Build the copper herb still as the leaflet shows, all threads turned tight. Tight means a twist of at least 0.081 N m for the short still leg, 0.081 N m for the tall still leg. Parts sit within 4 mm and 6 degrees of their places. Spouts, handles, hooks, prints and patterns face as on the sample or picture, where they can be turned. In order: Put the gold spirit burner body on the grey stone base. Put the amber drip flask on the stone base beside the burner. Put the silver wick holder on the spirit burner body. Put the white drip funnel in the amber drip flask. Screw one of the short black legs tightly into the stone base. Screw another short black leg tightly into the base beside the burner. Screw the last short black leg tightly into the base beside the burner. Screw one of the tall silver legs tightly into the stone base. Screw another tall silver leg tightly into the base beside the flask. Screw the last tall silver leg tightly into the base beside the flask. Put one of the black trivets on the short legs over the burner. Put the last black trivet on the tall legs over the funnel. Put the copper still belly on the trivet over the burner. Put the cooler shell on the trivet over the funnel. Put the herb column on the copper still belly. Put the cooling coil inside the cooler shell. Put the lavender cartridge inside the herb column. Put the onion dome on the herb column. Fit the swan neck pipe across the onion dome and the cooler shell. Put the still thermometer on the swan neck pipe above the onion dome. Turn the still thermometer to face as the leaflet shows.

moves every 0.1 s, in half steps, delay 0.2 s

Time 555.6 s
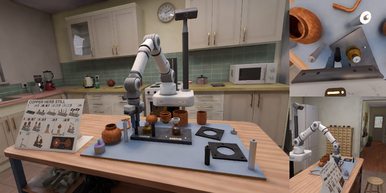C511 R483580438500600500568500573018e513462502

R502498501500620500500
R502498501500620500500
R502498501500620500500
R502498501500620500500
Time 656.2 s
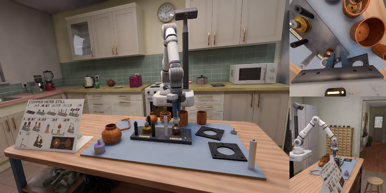C511 R541571447499600501577500564018e544446510

R498500499500620500500
R498500499500620500500
R498500499500620500500
R498500499499622502500
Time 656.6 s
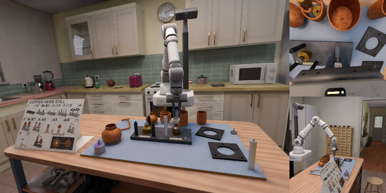C511 R541571447500600501597500475018e544446510

R498500499499622502500
R498500499500620500500
R498500499500620500500
R498500499499620502500
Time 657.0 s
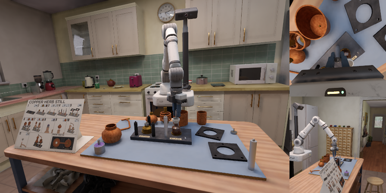C511 R541571446500600501545501410018e544446510

R498500499500620500500
R498500499500620500500
R498500499500620500500
R497500500500620500500
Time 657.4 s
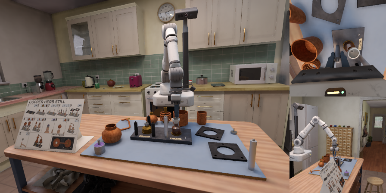C511 R541571446500600500462500407018e544446510

R497500500500620500500
R497500500500612500500
R499500502500572500500
hold
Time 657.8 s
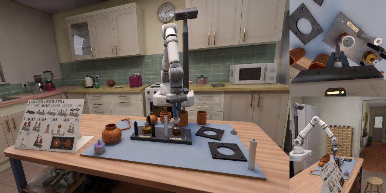C511 R541571446500600500406500467018e544446510

R500500500500504500500
hold
hold
R499500502500490500510
R499500502500474500507
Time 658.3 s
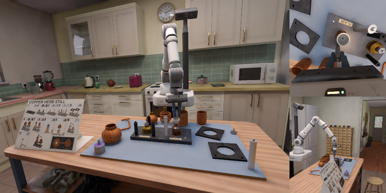C511 R541571446500600500401500488018e544446510

R499500502500436500500
R500500500500398500500
R500500500500378500500
R500500500500374500500
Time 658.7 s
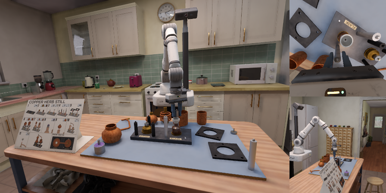C511 R541571446500600500409500458025e544446510

R500500500500374500500
R500500500500372500500
R500498500500372500500
R500498500500374500500
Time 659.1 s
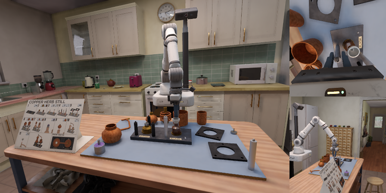C511 R541572446500600500475500403025e544446510

R500500500500374500500
R500500500500374500500
R500500500500372500500
R500498500500372500500
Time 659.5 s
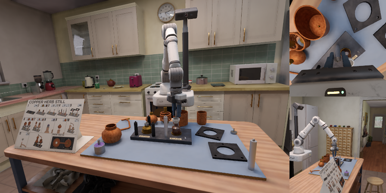C511 R541572446500600500561501420025e544446510

R500500500500374500500
R500500500500374500500
R500500500500374500500
R500500500500372500500
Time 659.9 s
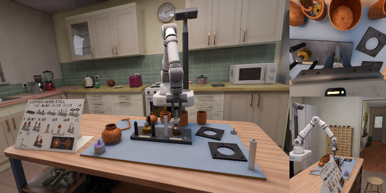C511 R541571446500600500600500498025e544446510

R500500500500372500500
R500500500500374500500
R500498500500374500500
R500498500500374500500
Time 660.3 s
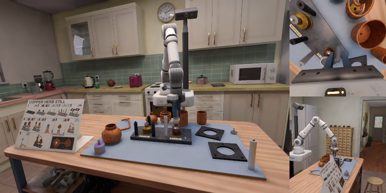C511 R541572446500600501564500577025e544446510

R500500500500372500500
R500500500500372500500
R500500500500374500500
R500498503500374500500
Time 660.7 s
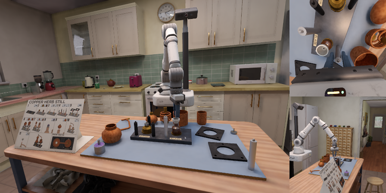C511 R541572446500600501479499598025e544446510

R500500503500374500500
R500500500498382499500
R500500500500422500500
R500498500500468500500
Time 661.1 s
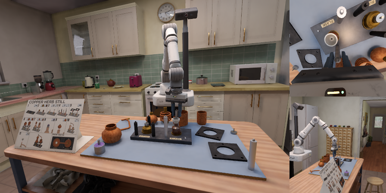C511 R541571446499600501411499545025e544446510

hold
R500500500
R500500500500502500485
R500500500500510500500
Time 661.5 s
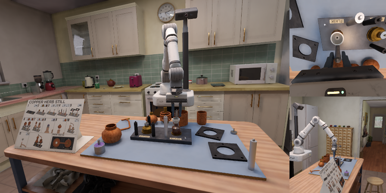C511 R541571446499600500403499523025e544446510

R500500500500526500500
R499500502500564500500
R499500502500602500500
R500500500500622500500
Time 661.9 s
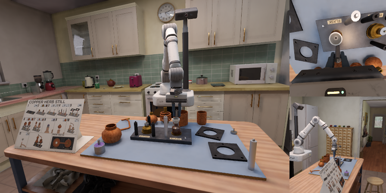C511 R541571446500600500406499535019e544446510

R500500500500626500500
R500500500500626500500
R500500500500628500500
R500500500500628500500
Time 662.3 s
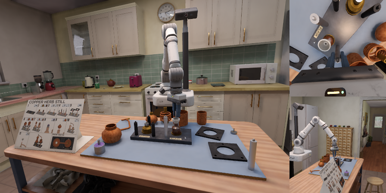C511 R541571446500600500465499594018e544446510

R500500500500626500500
R501500498500626500500
R501500498500628500500
R501500498500628500500
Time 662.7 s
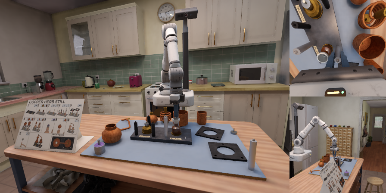C511 R541571447500600501551500586018e544446510

R500500497500626500500
R500500497500626500500
R500498497500628500500
R500498497500628500500
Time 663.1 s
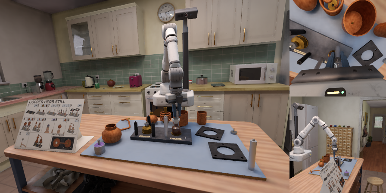C511 R541572447500600501599500513018e544446510

R498498499500626500500
R498498499500626500500
R498498499500626500500
R498498499500628500500
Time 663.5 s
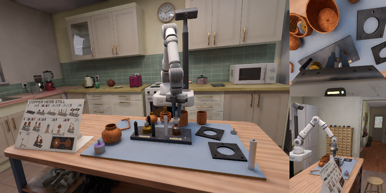C511 R541572447500600500572500431018e544446510

R498498499500628500500
R498498499500626500500
R498498499500626500500
R497498500500626500500
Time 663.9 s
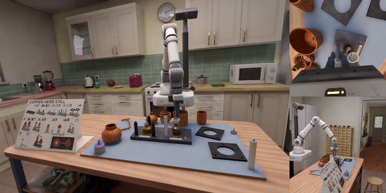C511 R541572446500600500490500400018e544446510

R497498500500628500500
R497498500500628500500
R497498500500618500500
R499498502500576500500
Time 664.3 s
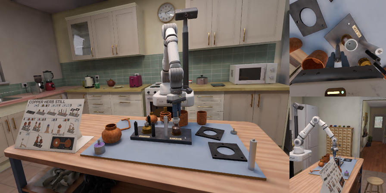C511 R541572446500600500416500446018e544446510

R499498502500532500500
hold
hold
R499498502500490500510
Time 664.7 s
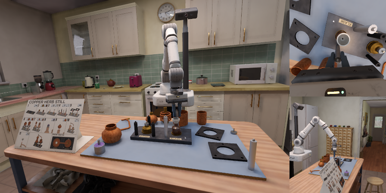C511 R541572446500600500401500488018e544446510

R499498502500474500507
R499498502500434500500
R500500500500398500500
R500500500500378500500
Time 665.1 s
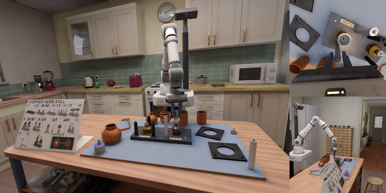C511 R541571446500600500403500476026e544446510

R500500500500374500500
R500498500500372500500
R500500500500372500500
R500500500500374500500
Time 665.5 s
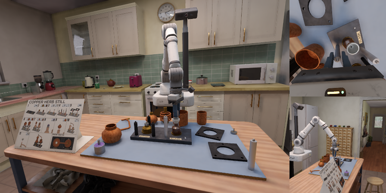C511 R541571446500600500454500411025e544446510

R500500500500374500500
R500498500500374500500
R500500500500374500500
R500500500500372500500
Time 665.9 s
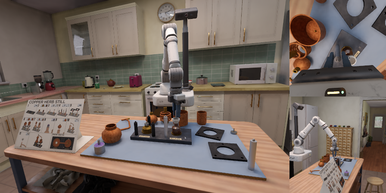C511 R541571446500600500541500409025e544446510

R500500500500372500500
R500498500500374500500
R502498501500374500500
R500500500500374500500
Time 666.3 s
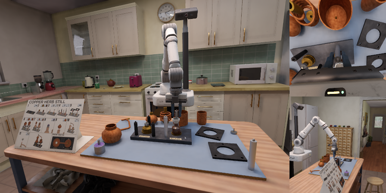C511 R541571446500600500597500476025e544446510

R500500500500372500500
R499500502499372502500
R500500500499374502500
R502500501500374500500
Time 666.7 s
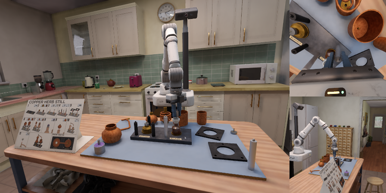C511 R541571446500600501579500561025e544446510

R500500500500374500500
R500500500500372500500
R499498502500372500500
R500498500500374500500
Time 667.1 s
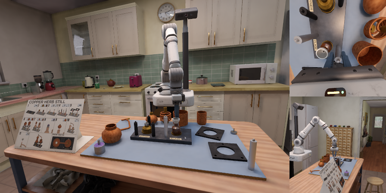C511 R541572446500600500502500600025e544446510

R500500500500374500500
R500500500500374500500
R500500500500382500500
R500500500500422500500
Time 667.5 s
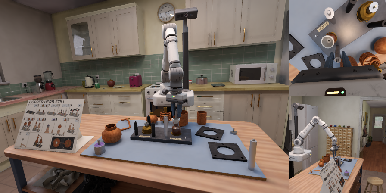C511 R541571446500600501423499564025e544446510

hold
hold
hold
R500498500500510500485
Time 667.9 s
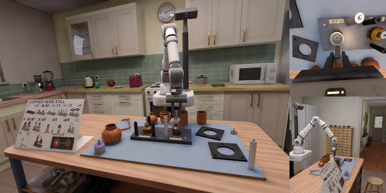C511 R541572446500600501403499523025e544446510

R500498500500526500500
R500498500500564500500
R500500500500602500500
R500500500500622500500
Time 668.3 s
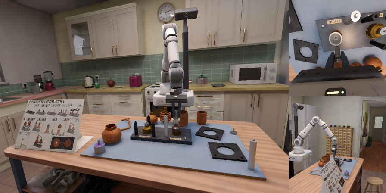C511 R541571446500600501407499535019e544446510

R500500500500626500500
R500500500500626500500
R500500500499628502500
R500500500499628502500
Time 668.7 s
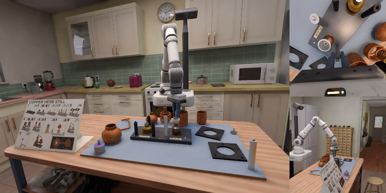C511 R541571446500600501465499594018e544446510

R500500500500626500500
R501500498500626500500
R501500498500626500500
R501500498500628500500
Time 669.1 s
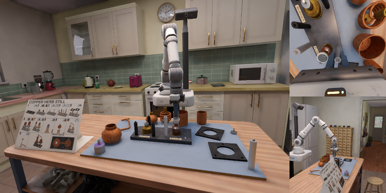C511 R541571447500600500551500586018e544446510

R500500497500628500500
R500498497500626500500
R500498497500626500500
R500498497500626500500
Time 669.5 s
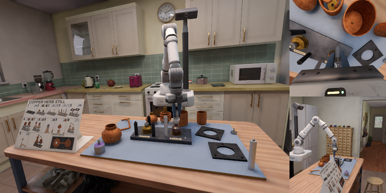C511 R541572447500600500599500513018e544446510

R498498499500628500500
R498498499500628500500
R498498499500626500500
R498498499500626500500
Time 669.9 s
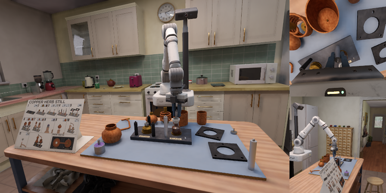C511 R541572447500600500572500430018e544446510

R498498499500626500500
R498498499500628500500
R497498500500628500500
R497498500500626500500
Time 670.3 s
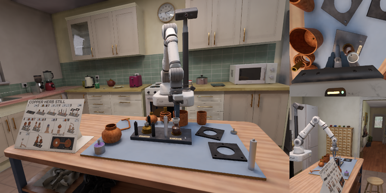C511 R541572446500600500491500400018e544446510

R497498500500626500500
R497498500500628500500
R497498500500620500500
R499498502500576500500
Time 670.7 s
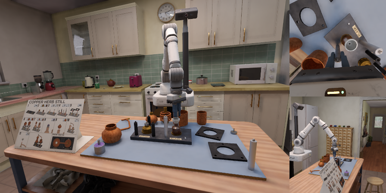C511 R541572446500600500416500445018e544446510

R499498502500530500500
hold
hold
R499498502500490500510
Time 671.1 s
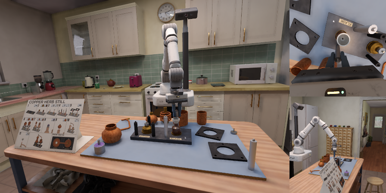C511 R541572446500600500401500488018e544446510

R499498502500474500507
R499498502500440500500
R499498502500406500500
R500498500500388500500
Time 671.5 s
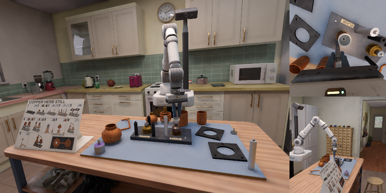C511 R541572446500600500403500476023e544446510

R500500500500384500500
R500500500500384500500
R500500500500384500500
R500500500500382500500
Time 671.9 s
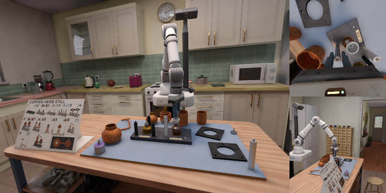C511 R541571446499600500448500415025e544446510

R500500500500382500500
R500500500500384500500
R500500500500384500500
R500500500500384500500
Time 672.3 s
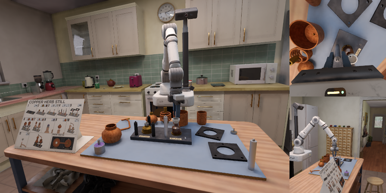C511 R541571446500600500528500404025e544446510

R500498503500384500500
R500498503502384501500
R500498500502384501500
R501500498500384500500
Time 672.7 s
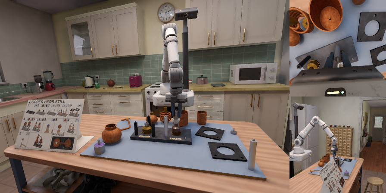C511 R541571446500600500589500455025e544446510

R500500500500390500500
R499500502500428500500
hold
hold
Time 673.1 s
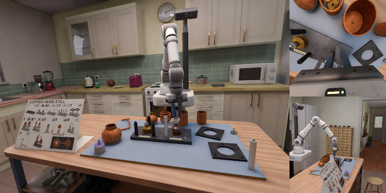C511 R541571446499600500595500531025e544446510

hold
R500500500500510500485
R500500500500526500500
R500500500500560500500
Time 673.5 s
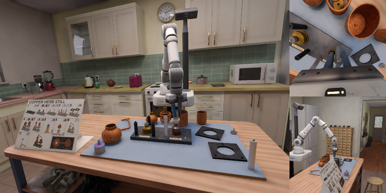C511 R541571446500600500593500536025e544446510

R500498500500594500500
R498498499500612500500
R498498499500616500500
R500498500500616500500
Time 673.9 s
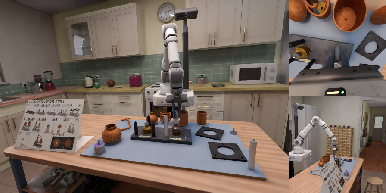C511 R541572446500600501599500487018e544446510

R500498500500616500500
R500498500500618500500
R500498500500618500500
R500498500500618500500
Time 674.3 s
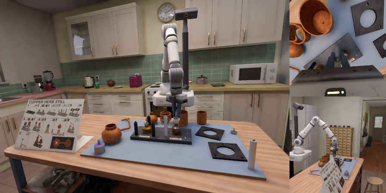C511 R541572446500600501559501419019e544446510

R500498500499618502500
R500498500500618500500
R501498498500620500500
R500500500500618500500
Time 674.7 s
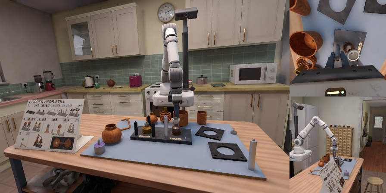C511 R541572446500600500481500402019e544446510

R500500500500618500500
R500500500500618500500
R498500499500612500500
R498500499500572500500
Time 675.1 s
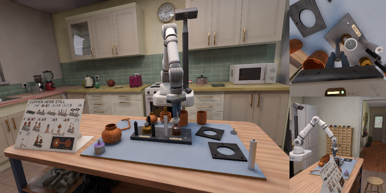C511 R541571446500600500415500448019e544446510

R498500499500532500500
hold
hold
R500500500500502500500
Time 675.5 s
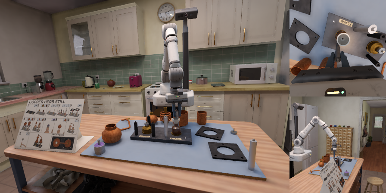C511 R541571446500600500401500488019e544446510

R500500500500506500500
hold
hold
R499500502500502500512
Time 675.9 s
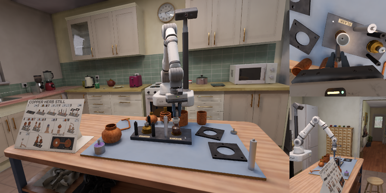C511 R541571446500600500400500491018e544446510

hold
hold
hold
hold
